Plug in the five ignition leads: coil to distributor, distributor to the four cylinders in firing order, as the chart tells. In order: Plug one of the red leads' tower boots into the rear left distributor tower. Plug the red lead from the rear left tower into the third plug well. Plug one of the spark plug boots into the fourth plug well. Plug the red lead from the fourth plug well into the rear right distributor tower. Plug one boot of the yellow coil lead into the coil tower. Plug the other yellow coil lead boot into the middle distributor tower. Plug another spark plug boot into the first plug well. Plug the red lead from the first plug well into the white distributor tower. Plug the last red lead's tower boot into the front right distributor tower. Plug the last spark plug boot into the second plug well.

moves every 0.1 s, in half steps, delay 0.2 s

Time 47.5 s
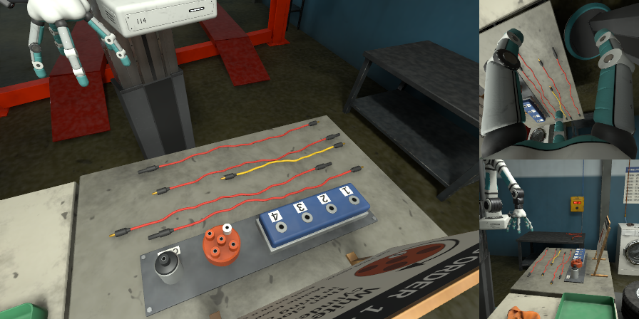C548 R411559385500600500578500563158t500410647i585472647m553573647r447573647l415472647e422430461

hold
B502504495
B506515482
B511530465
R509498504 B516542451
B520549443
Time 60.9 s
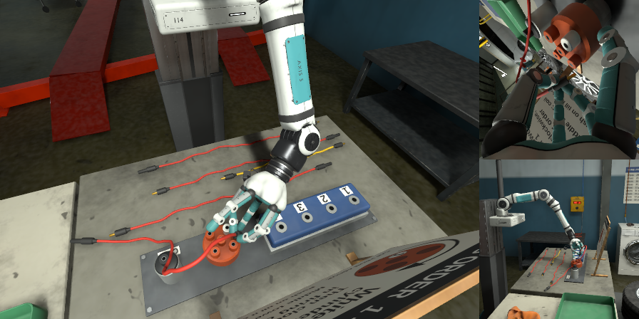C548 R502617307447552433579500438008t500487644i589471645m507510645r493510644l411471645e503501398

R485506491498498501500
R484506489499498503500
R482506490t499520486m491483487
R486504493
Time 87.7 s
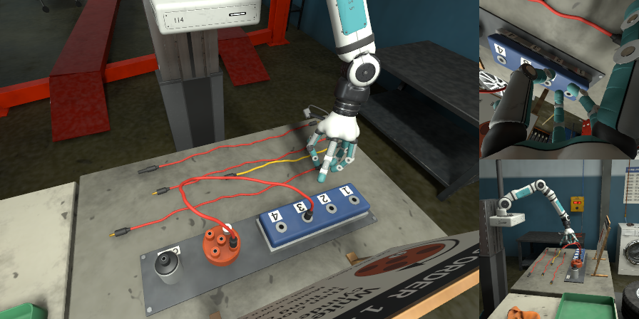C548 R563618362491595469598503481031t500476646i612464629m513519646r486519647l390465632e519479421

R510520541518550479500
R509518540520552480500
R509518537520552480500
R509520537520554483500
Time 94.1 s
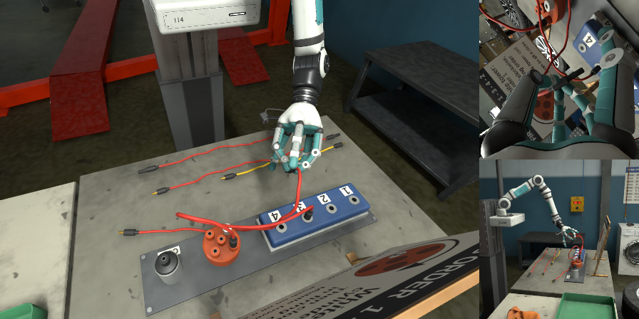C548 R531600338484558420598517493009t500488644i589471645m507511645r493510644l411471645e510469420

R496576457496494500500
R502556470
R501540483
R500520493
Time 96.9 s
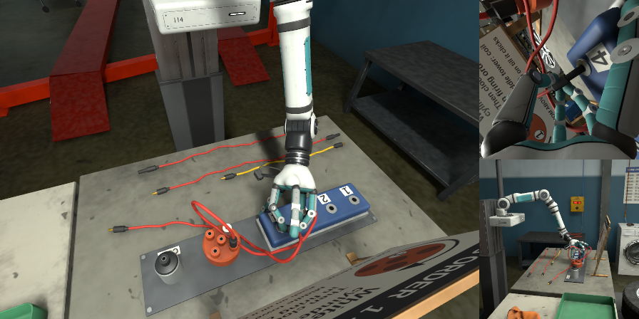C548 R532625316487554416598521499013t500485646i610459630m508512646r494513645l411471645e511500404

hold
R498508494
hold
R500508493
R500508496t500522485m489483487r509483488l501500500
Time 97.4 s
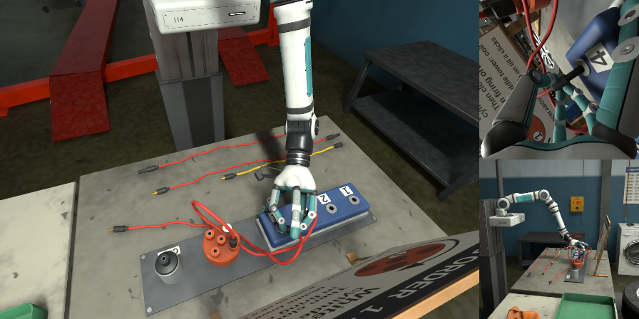C548 R533626316487554417598521499013t500486646i610459630m508512646r494513645l411471645e511501403

R497504502495498496500t500519488m490485489r507485490
R492500510499496498500t500517490m492487491r506487492
R490498514500498496500t500515491i495506505m493488492r505489493
R490498518499500491500t500514492i495505505m494489493r505490494
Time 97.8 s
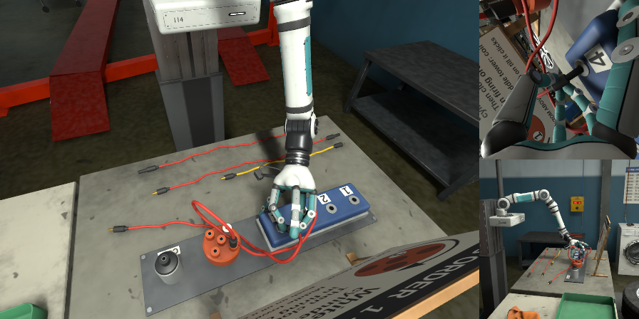C548 R532626317488555418598521500014t500485646i608462632m507513646r493513646l412472645e511499404

R490498521501500490500t500513493i494504505m495490494r505491494
R490498521504500491500t500512493i494503504r505491495
R493502514503500493500i494503504r505492495
R494504509t500512494i494502504m497490495
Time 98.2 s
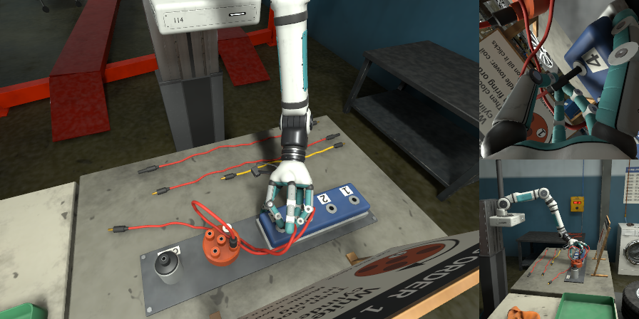C548 R531624319491557418599515500014t500485646i602467637m506513646r491513646l412471645e510496404

Rm497491495
Rt500511494i495502503
Ri495502503
hold
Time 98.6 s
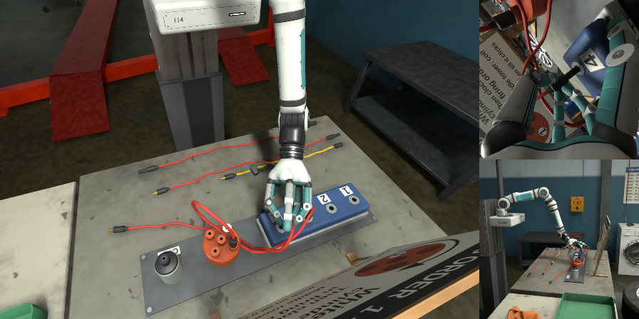C548 R531624320492557418599514500014t500485647i599468639m505513646r491512646l411471645e510495404

R495506508507496503500
R493506512510492505500
R493504512512492500500i495501503m498492496r505493496
R491506513514492496500
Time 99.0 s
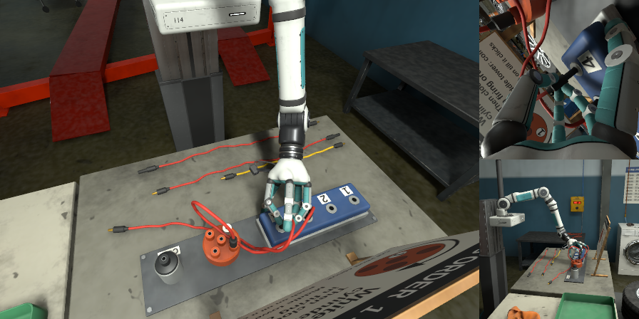C548 R530625321493559420599516503013t500485646i596469641m505513645r491512645l411471645e509495404

R492504510i496501502
R494504506506498498500i496501502
hold
hold
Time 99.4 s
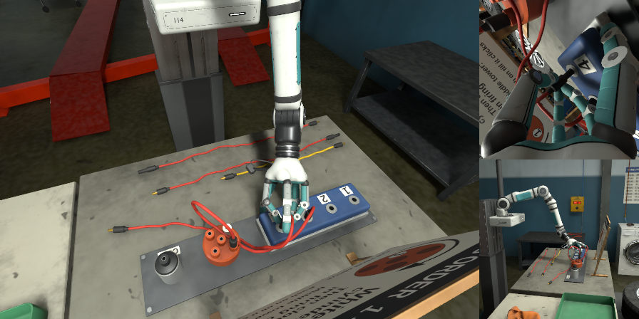C548 R530626322497564423599514508014t500485646i591470644m504513645r490512646l411471645e507492403

R494502506500500500500t500513492i501500500m497489494r507491494l498500499
R495504508499500498500t500521486i502500499m493484489r511485489l497499499
R497510507t500524483m491481486r514482486l498499499
R497514507t500524483i499500500
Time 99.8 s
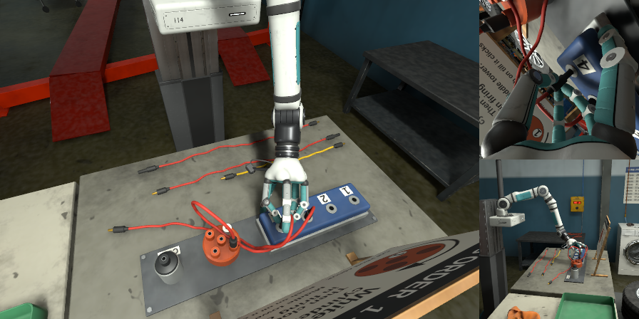C548 R530626322498564423599513508014t500485646i590470645m504513645r490512646l411471645e507492403

R496520505l501501501
R494520502m492480487
R494522502
R496528500
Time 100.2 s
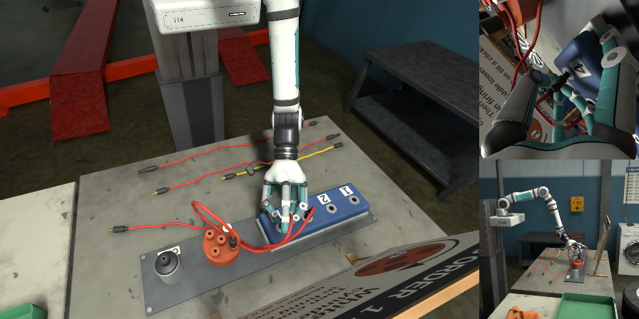C548 R530628323498564423599513508013t500486645i590471644m503513645r490512646l409470644e507494403

R497530502
R497528502
R498522501
hold
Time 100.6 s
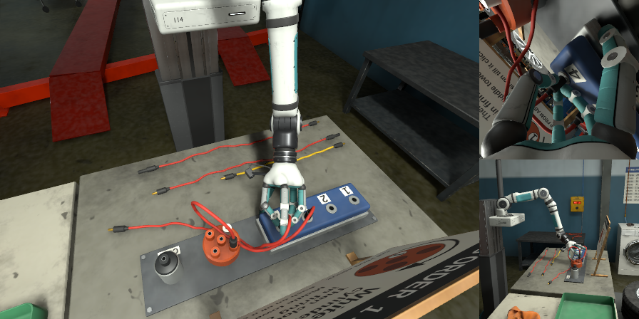C548 R530631323498564423599513508013t500487645i590470644m502513645r489512646l410471645e508497402

hold
R496508500t500521486i502500500m493484489r514485488l498499499
R496500500t500509494i511497494m500494495r508494494l489496494
R496500500t500495500i514496492m507504500r500504499l482494488
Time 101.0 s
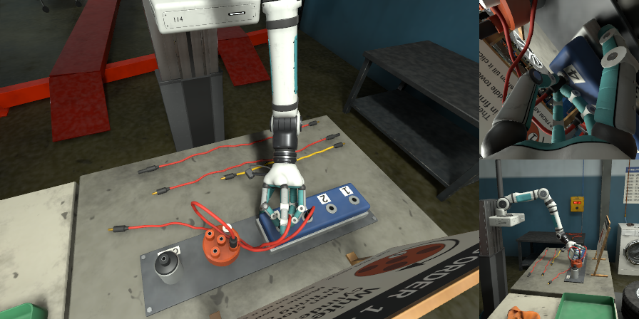C548 R530631323498563423599513508013t500486645i590470644m502513645r489512646l410471645e508497402

R497500502t500490502i518494487m509507502r497507501
Rt500489502i514495489m510508503r497507501l486496489
R498496504t500493502i509497493m509506503l485496487
R498488511t500498500m510506503r499502500l486497487
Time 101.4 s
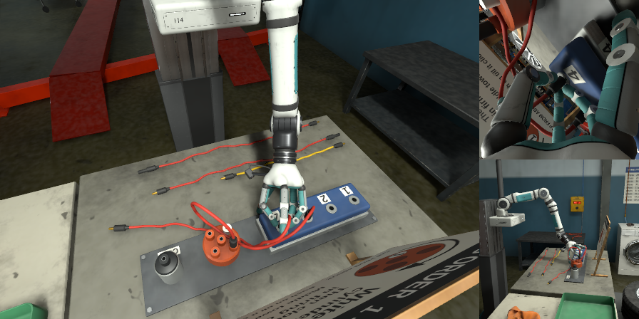C548 R529632323498564424599513508023t500480646i606465634m506516644r488517646l397466637e508497402

R500478522t500501500m510505503l488497488
R501458531504500502500m510503503l490498490
R500440533508500505500m503500501l491498491
R499424524512502504500m498498500
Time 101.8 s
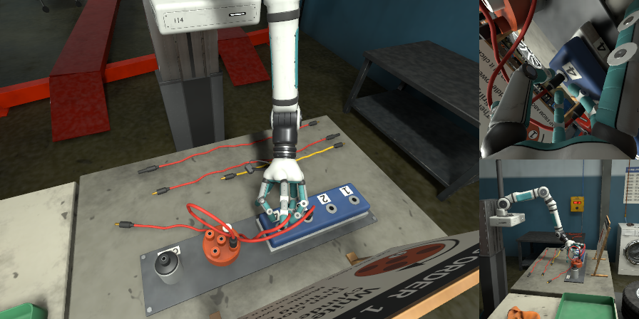C548 R530628327497566425599513508034t500476647i613463629m517522647r486520646l388463629e508491404

R500418514517502504500
R500414504519502500500m497498499
R498414501517502496500l490498489
R499422503511500495500l489498488
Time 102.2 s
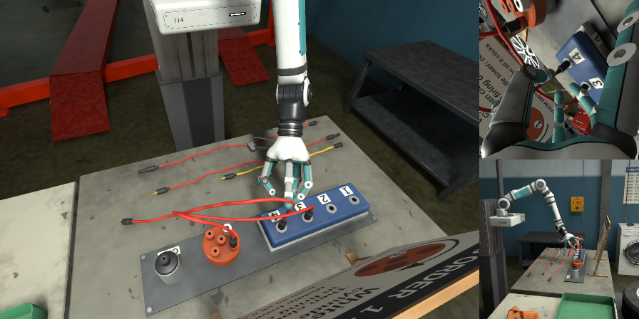C548 R530615332495573432598515509033t500476647i613463629m515520647r486520646l390464631e506479409

R499434503506498494500l489498488
R497462502l491498489
R497486499l499499499
Rl502500502
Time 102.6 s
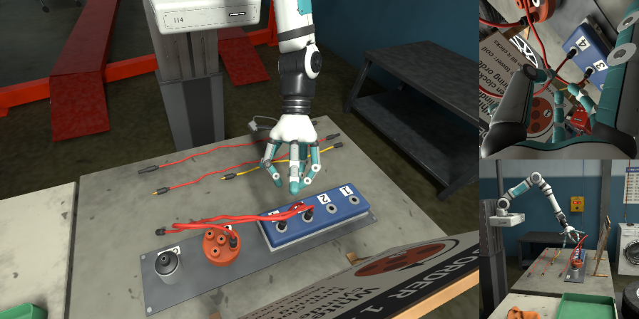C548 R530600332498579438599510510032t500476647i613463629m514519647r486520646l383463625e499465414

Rl504500504
Rl504501504
R497498502
hold
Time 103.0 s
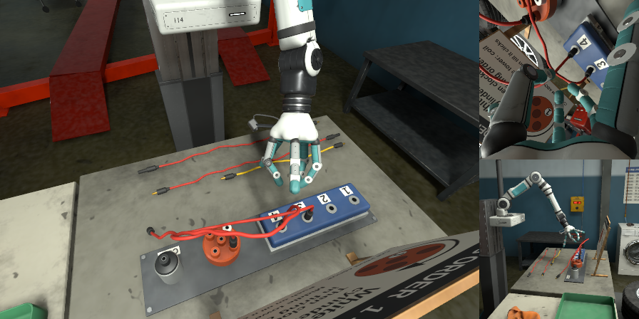C548 R530600332498579438599510510032t500476647i613463629m514519647r486520646l385463627e498464415

hold
hold
hold
R483490522
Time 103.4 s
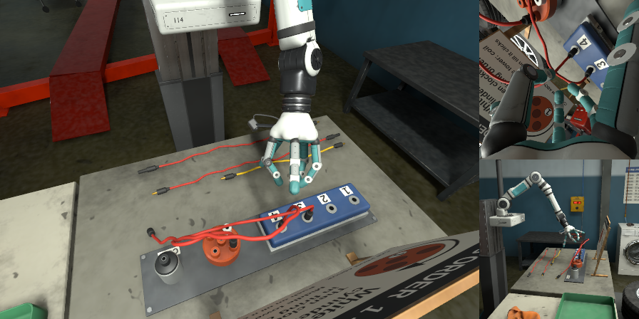C548 R530600332498579438599510510032t500476647i613463629m514519647r486520646l387463629e498464415

R469482544501498502500
R452472566505492511500
R441466583507484522500
R438464585510474531500
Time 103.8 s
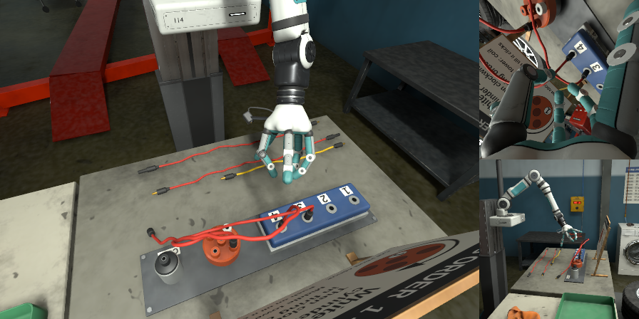C548 R526597338498579439599512512032t500476647i613463629m514519647r486520646l387463629e497461417

R437468580514470536500
R436476567516470537500
R433482552518472536500
R429488534520478535500
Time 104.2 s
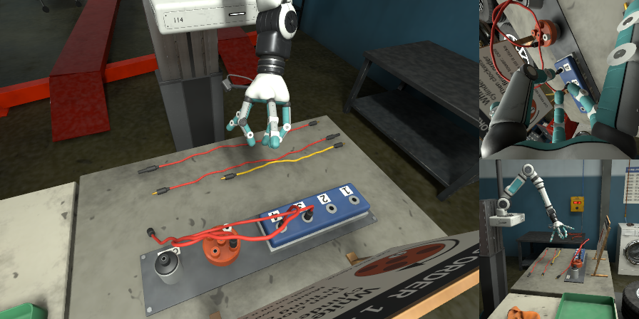C548 R510590358489583445587535535032t500476647i613463629m514519647r486520646l387463629e489447429

R427494520520482532500
R429500507523482528500
R431504499523484525500
R434506493523486521500
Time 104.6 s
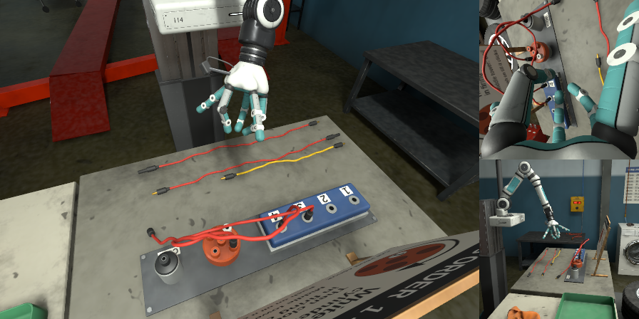C548 R497588363478586454572546552032t500476647i613463629m514519647r486520646l387463629e485445431

R436506489525488517500
R435506487526488514500
R435508487526488512500
R436508489526488507500
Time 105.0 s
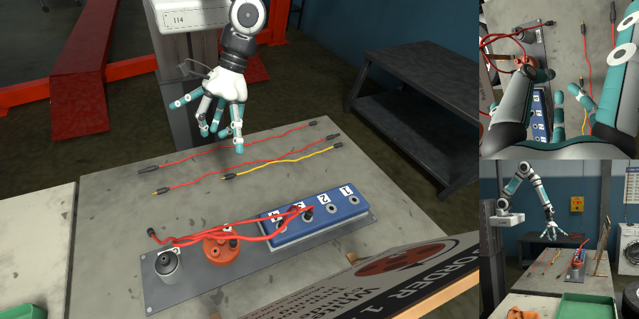C548 R483590361469589467559545567032t500476647i613463629m514519647r486520646l387463629e480445427

R435506487528488503500
R432506486526488500500
R432508486526488496500
R429508486523488492500
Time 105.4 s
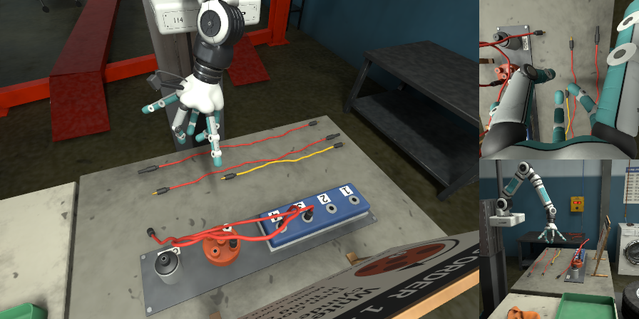C548 R469592358467593483550532580032t500476647i613463629m514519647r486520646l387463629e474447421

R427508485521488489500
R422510486517488486500
R418510486516490485500
R416510487513490482500
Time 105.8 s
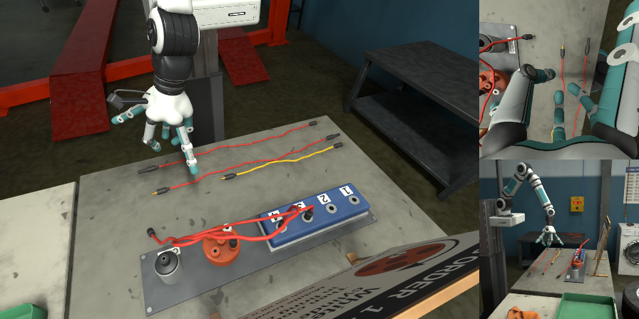C548 R454595355475597497545514588032t500476647i613463629m514519647r486520646l387463629e464450416

R419508485508492483500
R429508489503496486500
R441506490501498490500
R466504495
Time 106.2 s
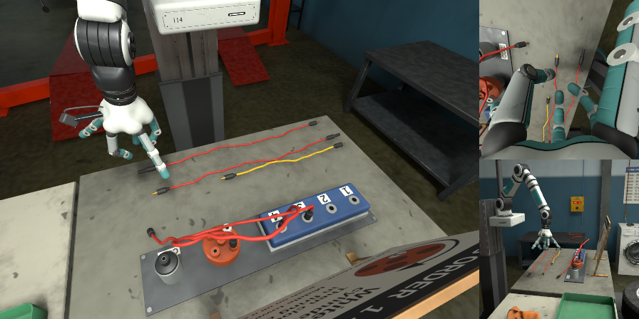C548 R436597352488599504540501592032t500476647i613463629m514519647r486520646l387463629e452454411

hold
hold
hold
hold
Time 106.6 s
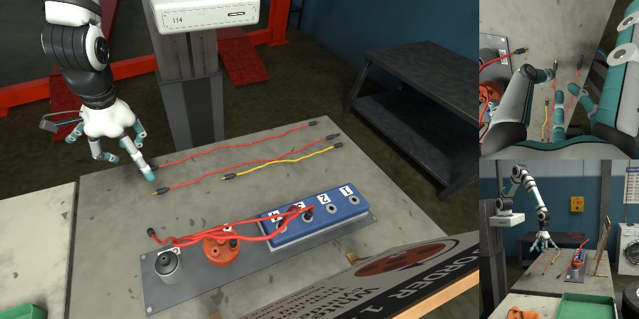C548 R430598350491599505540499592032t500476647i613463629m514519647r486520646l387463629e446456410

hold
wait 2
R502498503
hold
hold
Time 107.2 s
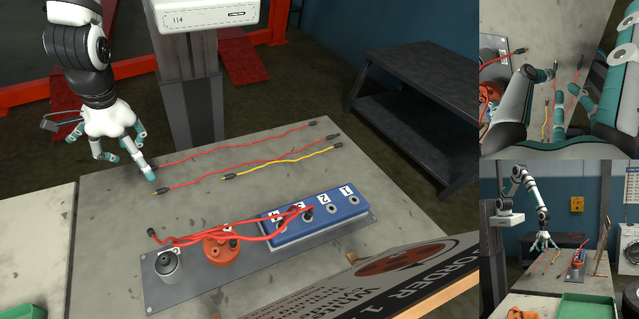C548 R430598350490599504540500592032t500476647i613463629m514519647r486520646l387463629e447455410

hold
R505512482500510500500
R509526461497520499500
R514536444497534499500
R516538435496548498500
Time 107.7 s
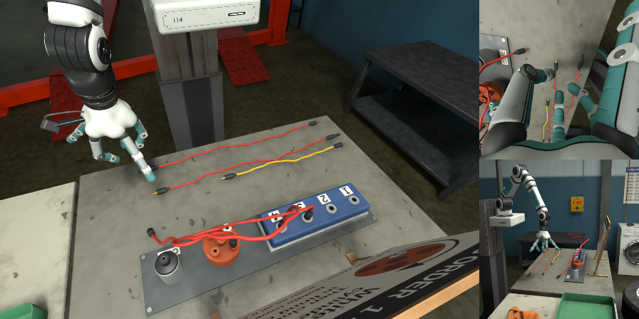C548 R432600348491599505544500590032t500476647i613463629m514519647r486520646l387463629e447459406

R517550434498554497500
R517562437498554497500
R522580446499538498500
R527592457500518500500
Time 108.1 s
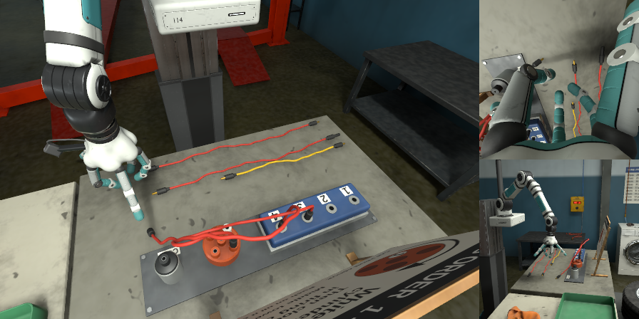C548 R435608335494600506569500572032t500476647i613463629m514519647r486520646l387463629e447469398

R527588468
R521572477497500499500
R515552483
R510534489
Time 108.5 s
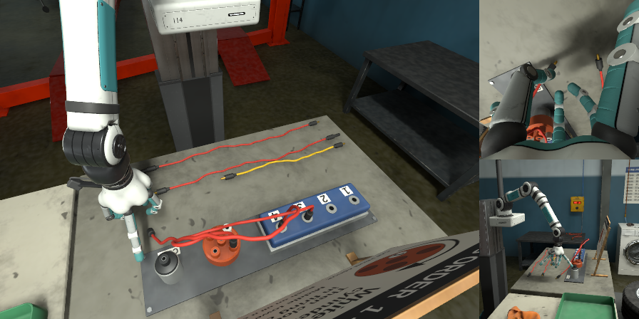C548 R440627325495600508582499558032t500476647i613463629m514519647r486520646l387463629e449489388

R505516497
hold
hold
hold
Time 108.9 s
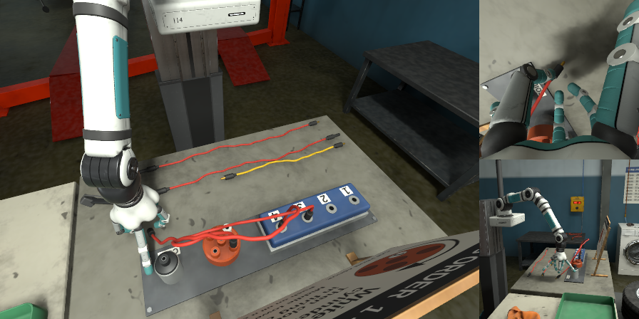C548 R443636322496600507581499558032t500476647i613463629m514519647r486520646l387463629e450497385

hold
R500514500497502499500
R501528497496504498500
R499534498
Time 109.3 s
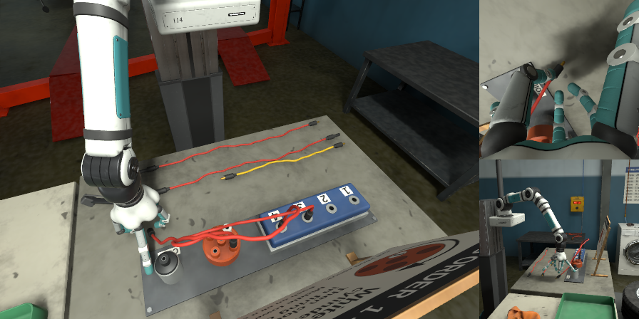C548 R443636322496600506581500558032t500476647i613463629m514519647r486520646l387463629e450497385

R500532500
R499526503500502500500
R499520503
R498512501
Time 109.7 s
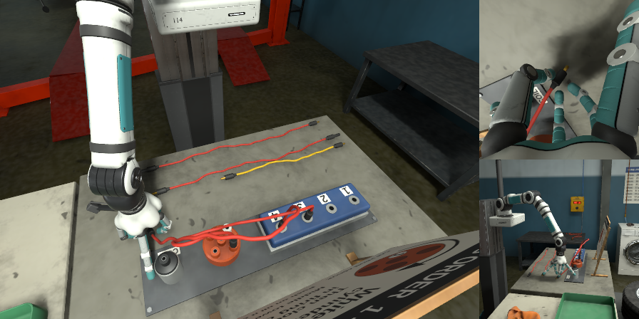C548 R443645321497600506583499556032t500476647i613463629m514519647r486520646l387463629e450504384

R499506503
R501500502
hold
hold
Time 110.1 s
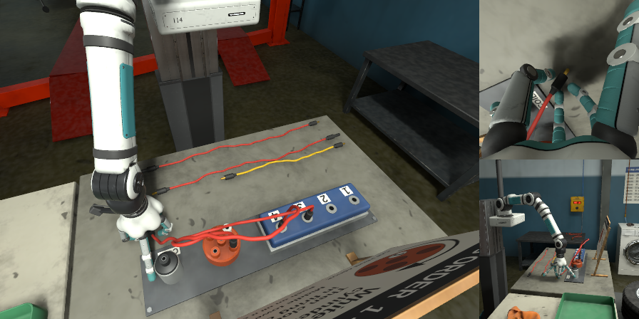C548 R443647321497600506583500556032t500476647i613463629m514519647r486520646l387463629e450506384

hold
Rt500504500m498497500r502498500
Rt500505500m497496500r502496500
Rt500505500m497496500r502496500
Rt500505500m497496500r503496500
Rt500505500m497496500r503496500
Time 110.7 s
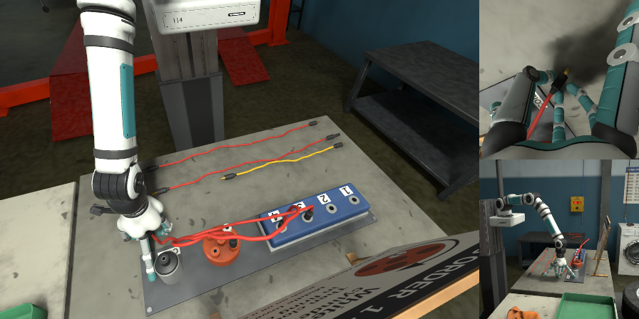C548 R443647321497600506583500556025t500480647i613463629m512517647r487517646l387463629e450506384

Rt500505500m497496500r503496500
Rt500505500m497495500r503496500
Rt500505500m497495500r503496500
Rt500505500m496495500r503496500
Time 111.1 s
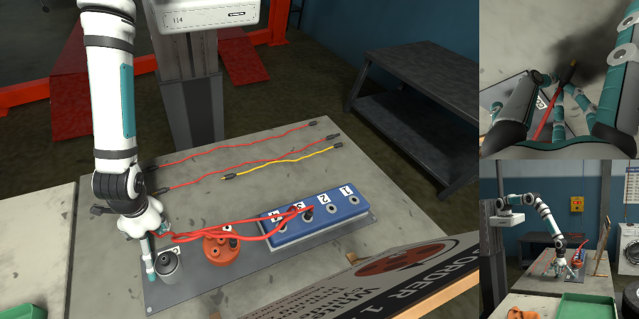C548 R443647321497600506583500556014t500486647i613463629m509512647r490513647l387463629e450506384

Rt500506500m496495500r503496500
Rt500506500m495494502r504495500
Rm495494501r505495501
Rt500502499r505494501
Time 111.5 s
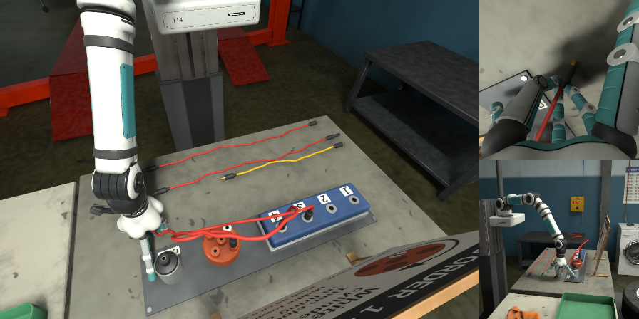C548 R443647321497600506583500556003t500493647i613463629m506508649r493509648l387463629e450506384

Rt500509495i499501501m491490494r506493494l503501502
Rt500512493i496501503m489488493r508491491l505501504
Rt500515491i495502505m488486491r510490489l506502505
Rt500516489i494502505m487484489r511488489l506502505
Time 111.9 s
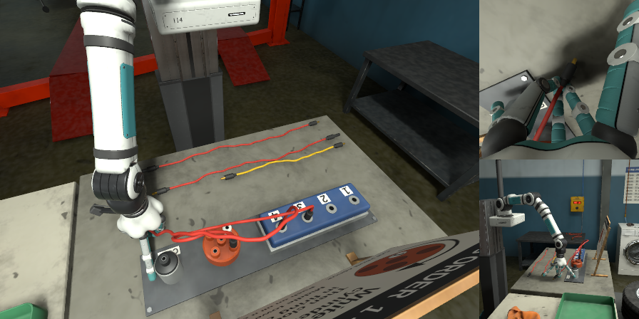C548 R443647321497600506583500556000t500496647i611464631m506505651r493506649l390464631e450506384

Rt500517488i494502505m486483488r512487488l506502505
Rt500518487i494502505m485482487r513486488l506502505
Rt500521484i494502504m482479484r515483485l506502504
Rt500523482m481477482r516482483l506502504
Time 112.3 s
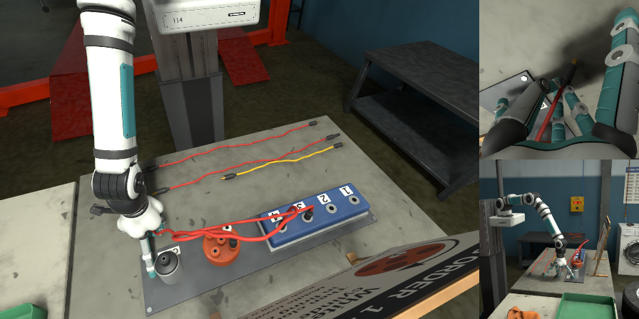C548 R443647321497600506583500556000t500497646i605466636m505505650r494505648l396466636e450506384

Rt500523482i497501502m481476481l506502504
Rt500524482i495502503r516481482l507502504
Rt500524481i494502503
Ri496501502l504501502
